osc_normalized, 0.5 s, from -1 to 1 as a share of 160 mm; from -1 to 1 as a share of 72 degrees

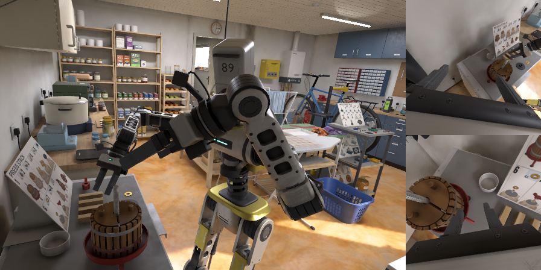R 510 -178 147, 55 24 -80, 40 -92 0, 46. L 561 251 431, 49 -64 -59, -85 -49 -18, 110. Base. Camera 766 631 601, -64 -72 -28, -76 65 7

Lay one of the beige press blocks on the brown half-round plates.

[-0.126, -0.436, -0.516, -0.002, 0.014, -0.411, 0.15, 0.000, 0.000, 0.000, 0.000, 0.000, 0.000, -1.00, 0.000, 0.000, 0.000]
